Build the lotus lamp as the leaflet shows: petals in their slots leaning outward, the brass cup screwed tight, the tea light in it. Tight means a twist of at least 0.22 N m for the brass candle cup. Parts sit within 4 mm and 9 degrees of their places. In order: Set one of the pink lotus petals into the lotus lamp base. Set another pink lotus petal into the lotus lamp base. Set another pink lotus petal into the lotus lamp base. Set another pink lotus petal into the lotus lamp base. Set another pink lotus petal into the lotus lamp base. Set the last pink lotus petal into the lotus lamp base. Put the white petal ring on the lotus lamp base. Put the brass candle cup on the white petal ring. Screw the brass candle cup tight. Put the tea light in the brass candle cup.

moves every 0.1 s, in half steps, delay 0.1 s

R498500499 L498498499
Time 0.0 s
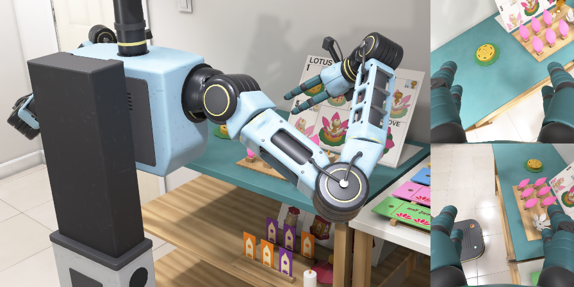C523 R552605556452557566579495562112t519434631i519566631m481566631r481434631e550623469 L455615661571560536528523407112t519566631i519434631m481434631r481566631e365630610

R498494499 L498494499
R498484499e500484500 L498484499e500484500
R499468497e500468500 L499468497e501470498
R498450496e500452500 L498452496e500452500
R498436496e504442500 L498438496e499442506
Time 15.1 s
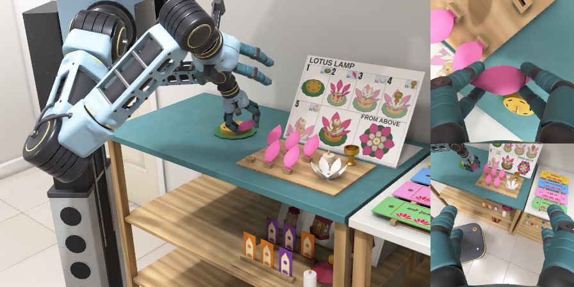C523 R506575507533557576593495464112t519434631i519566631m481566631r481434631e430593465 L516664670531592524405531505045t519531631i519470631m481468631r481531631e425614672

L480490576479604536500
L481490574473602528500
L483488573468600521500e523432568
L484488572461598512500e529448551
L484490572455596507500e539462541
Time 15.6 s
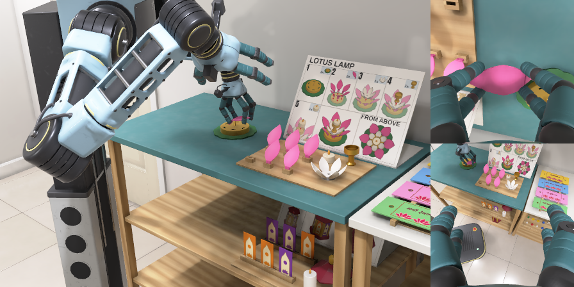C523 R506575507533557576593495463112t519434631i519566631m481566631r481434631e430593465 L512663684515599491427517566045t519531631i519470631m481468631r481531631e428597693

L484492569452592500500e550474533
L485494567448590494500e564484529
L485500567443586486500e577494523
L484506565442582481500
L486518561444574477500
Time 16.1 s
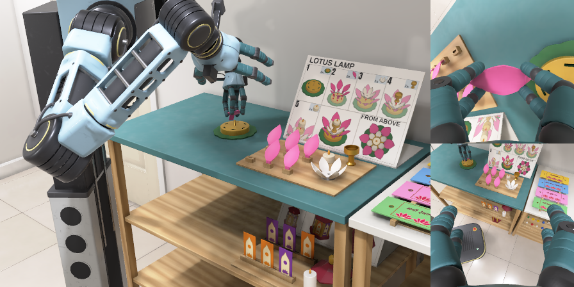C523 R506575507533557575593495463112t519434631i519566631m481566631r481434631e430593465 L508663697497588453478546586045t519531631i519470631m481468631r481531631e438592700

L485530554449562476500
L488536537465542480500
L493536521
L494526506
hold
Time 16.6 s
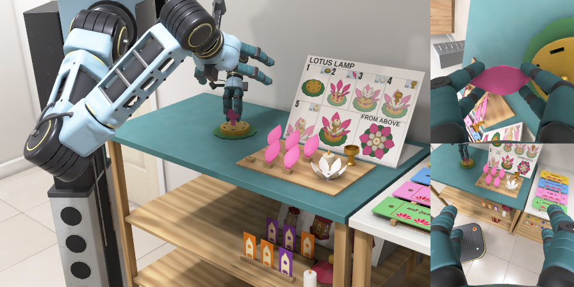C523 R506575508533557575593495463112t519434631i519566631m481566631r481434631e430593465 L506669705488572432513569571045t519531631i519470631m481468631r481531631e459596699

L496506500502502501500
hold
hold
hold
L498500499
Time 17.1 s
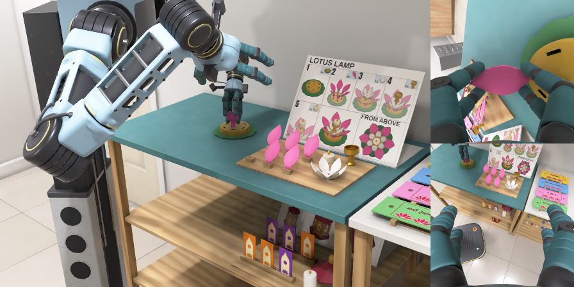C523 R506575508533557575593495463112t519434631i519566631m481566631r481434631e430593465 L506670705487572432514569571045t519531631i519470631m481468631r481531631e461597698

L498502499503500499500
L497506498505500499500
L497508498506500497500
L497510498
L497512498
L498514499
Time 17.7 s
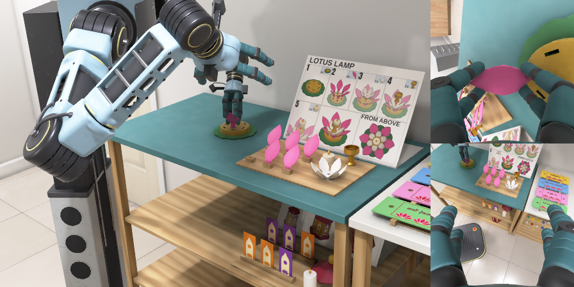C523 R506575507533557575593495464112t519434631i519566631m481566631r481434631e430593465 L506671705488574434515567573045t519531631i519470631m481468631r481531631e459597698

L498514499
L498512499
L498498499
hold
Li500505499m500506499r500499500
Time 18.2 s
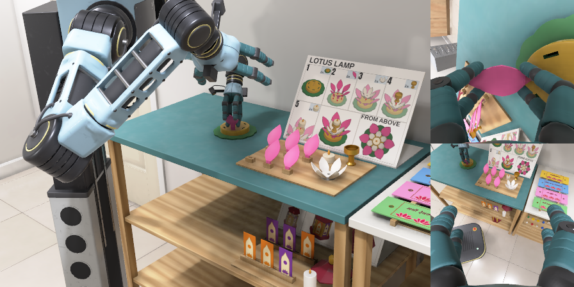C523 R506575507533557576593495463112t519434631i519566631m481566631r481434631e430593465 L506673705488575434515567573045t519530630i519468631m481468631r481530630e460598697

L499498502
hold
hold
L497494501
L499488502
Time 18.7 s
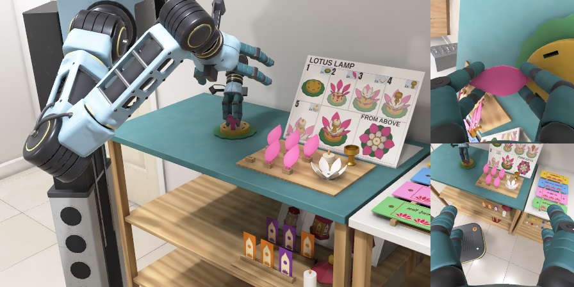C523 R506575507533557575593495463112t519434631i519566631m481566631r481434631e430593465 L506673705488575435515567573044t519530630i519470631m481469631r481531631e460597697

hold
L498492499m501503500r501497500
hold
hold
hold
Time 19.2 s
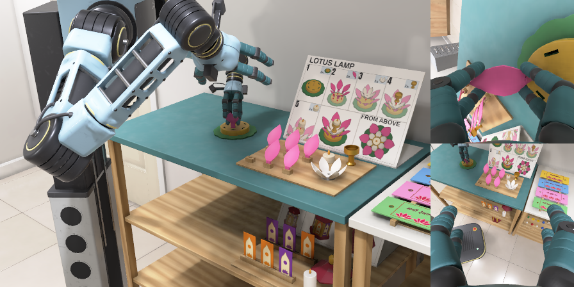C523 R506575508533557575593495464112t519434631i519566631m481566631r481434631e430593465 L506671705488575435515567573044t519530630i519470630m481469631r481531631e459597698

hold
hold
hold
L498498496
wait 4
L498502499498502499500
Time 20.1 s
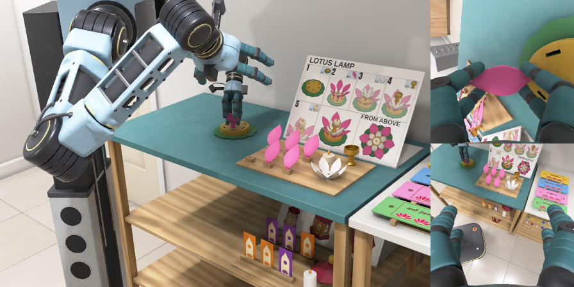C523 R506575507533557575593495463112t519434631i519566631m481566631r481434631e430593465 L506671705488575435515567573044t519530630i519470630m481469631r481531631e458597698

L498506499497504501500
L498510499
L498512499
L498512499
L498512499
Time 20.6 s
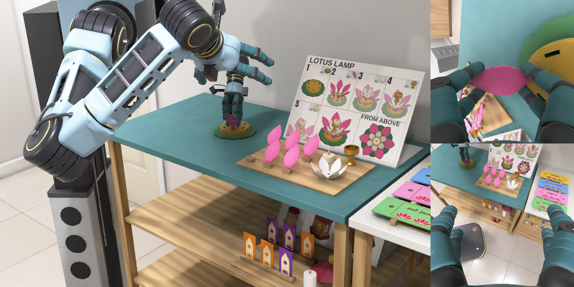C523 R506575507533557575593495463112t519434631i519566631m481566631r481434631e430593465 L506673705486574434516568572044t519530630i519470630m481469631r481531631e461598697

L498512499
L498512499
L498510499i501503500m501504499r501497499
hold
hold
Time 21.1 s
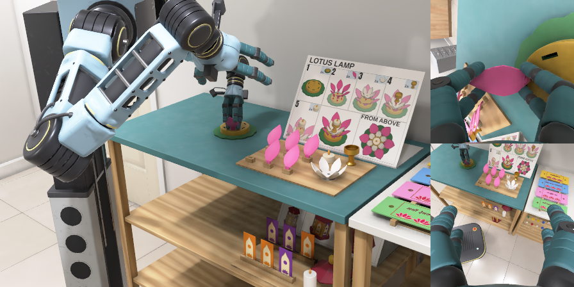C523 R506575507533557575593495463112t519434631i519566631m481566631r481434631e430593465 L506675704486574434516568572044t519530630i519470631m481469631r481531631e463599696

hold
hold
L497500501499500502500t500499500i500502500m500502500r500498500
Lt500499500i500500499m500500501r500500501
Lt500502500i500498500m500498500r500502500
L498498499t500503500i500497500m500497500r500503500
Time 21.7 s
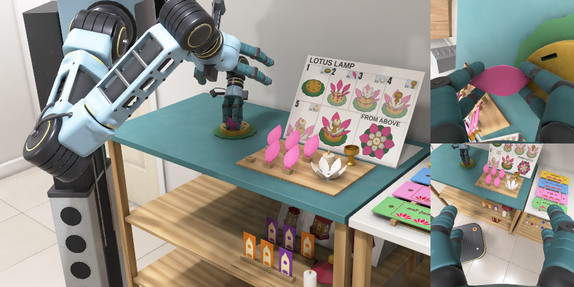C523 R506575507533557575593495463112t519434631i519566631m481566631r481434631e430593465 L506676705486573434515568572045t519531631i519469631m481468631r481531631e464599696

Lt500503500
Li500498500
Lt500502500r500503500
Lt500502500
Lr500503500
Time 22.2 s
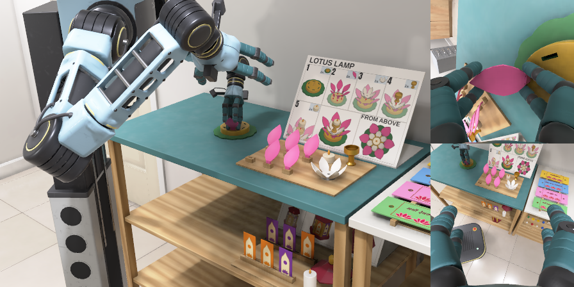C523 R506575507533557575593495463112t519434631i519566631m481566631r481434631e430593465 L506676704486573434515568572050t519533630i519466631m481466631r481532631e464599696

Lt500502500r500504500
L501492507
L502480517t500503500
L506464522506500494500t500501500
L513444514516502488500i500499500r500499500
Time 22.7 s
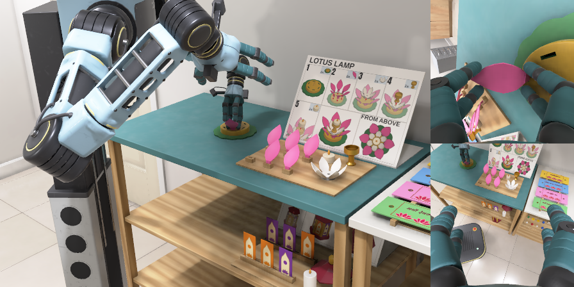C523 R506575507533557575593495463112t519434631i519566631m481566631r481434631e430593465 L506674705486573434515568572052t519535630i519466631m481466631r481535631e464598696

L518436489530506480500r500499500
L521434452543508474500
L520440420551510467500m500499500
L521444402555512464500
L521452395557512464500
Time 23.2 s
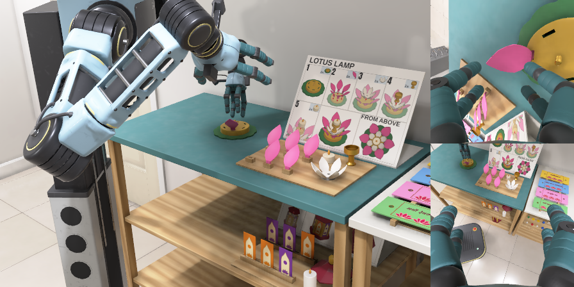C523 R506575508533557575593495464112t519434631i519566631m481566631r481434631e430593465 L510664703494588452526548584053t519535630i519466631m481466631r481535631e446590702

L521458390557512464500e429498483
L522464388557514465500e454512480
L525470388556514467500e485514489
L527476384555516469500e521508503
L528484378554516471500e560510511
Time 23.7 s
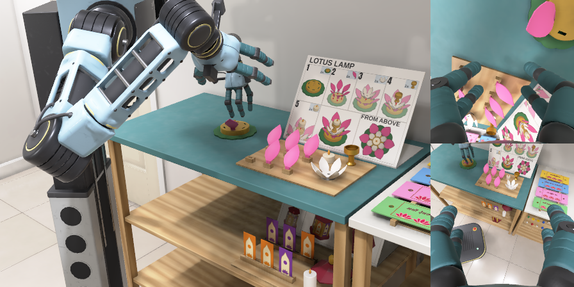C523 R506575507533557575593495464112t519434631i519566631m481566631r481434631e430593465 L514657682513599492541502591053t519535630i519465631m481465631r481535631e433589700

L529494376553516472500e590530503
L529504376552516474500e600570474
L530514374551518479500e594610432
L531524368549520482500e585630394
L535532366548520484500
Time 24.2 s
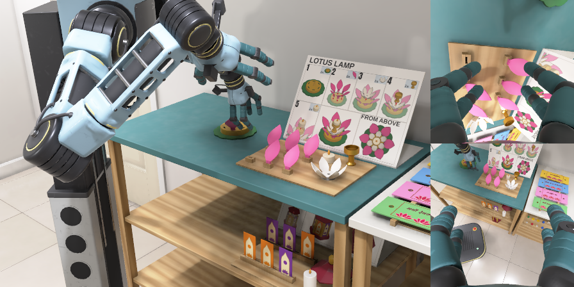C523 R506575507533557575593495463112t519434631i519566631m481566631r481434631e430593465 L520657658531591526547461579053t519535630i519465631m481465631r481535631e449599697

L537540371545520486500
L536540396536516489500
L530540434526512492500
L521532468516508496500
L510522490
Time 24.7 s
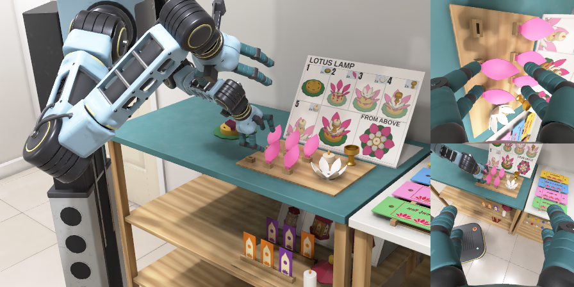C523 R506575507533557575593495463112t519434631i519566631m481566631r481434631e430593465 L528664635543577547550436558053t519535630i519465631m481465631r481535631e462618674

hold
hold
hold
hold
hold
hold
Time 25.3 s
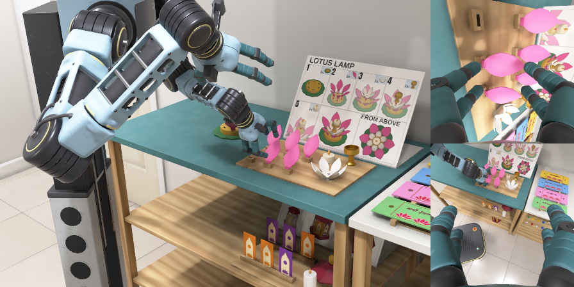C523 R506575507533557576593495463112t519434631i519566631m481566631r481434631e430593465 L529667634545575549551434555053t519535630i519465631m481465631r481535631e464619671

L498500503
hold
L498500503
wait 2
L504508509
L510518515498502499500
L518532524
L524540527
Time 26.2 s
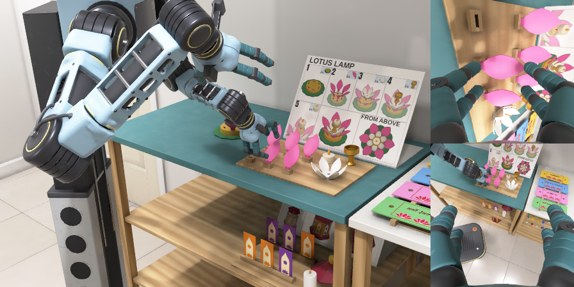C523 R506575507533557576593495463112t519434631i519566631m481566631r481434631e430593465 L531669635545575549551434555053t519535630i519465631m481465631r481535631e464619672

L522538526
L518532522
L512522516
L507514511
hold
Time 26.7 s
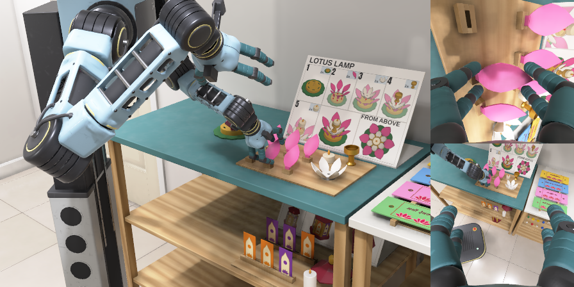C523 R506575507533557575593495463112t519434631i519566631m481566631r481434631e430593465 L535675640545575548551434555053t519535630i519465631m481465631r481535631e464619673

hold
L500502504t500500501
Li500499501
Lt500495500i500505500m500505500r500495500
Lt500495500
Lt500495500i500505500r500495500
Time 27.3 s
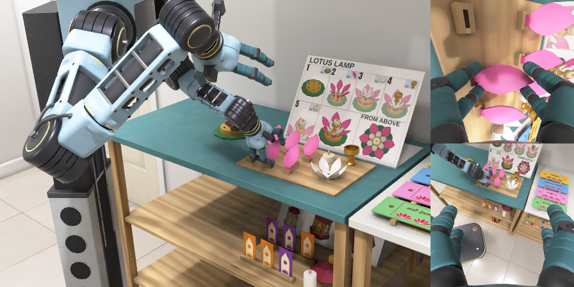C523 R506575507533557576593495463112t519434631i519566631m481566631r481434631e430593465 L535676640545575548551434555049t519533631i519467631m481467631r481533631e465618673

Lt500499500i500501500m500501500r500499500
Lt500497500i500505500m500505500r500496500
hold
hold
Lt500498499i500505499m500505499
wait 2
L499482502
L499466506500502500500
L495448525500510509500
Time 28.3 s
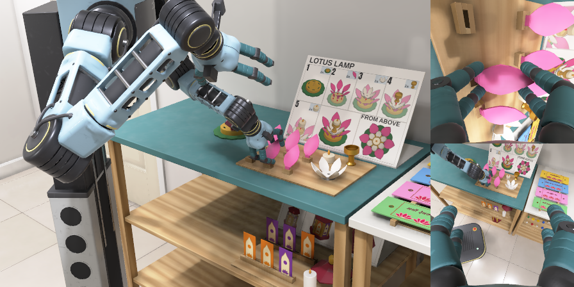C523 R506575507533557576593495463112t519434631i519566631m481566631r481434631e430593465 L535675640545575548551434555046t519531631i519469631m481469631r481531631e464618673

L488440549498522520500
L482446580496542535500
L476458606494558543500
L471472624490570545500
L470482630488576541500
